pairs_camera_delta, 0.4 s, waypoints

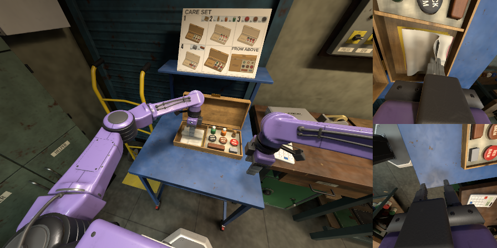R 246 159 477, 0 72 69, 26 -67 70, 44. L 32 55 707, -5 82 57, -26 54 -80, 2. Base. Camera 1412, 0 -72 -69

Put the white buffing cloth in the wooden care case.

R: position x=+0 y=+0 z=+0 | L: position x=-4 y=+26 z=+0 rotation rx=+12.3 ry=+2.5 rz=-2.7 grip=-1 | base forward=+0 left=+0 turn_left=+0.0
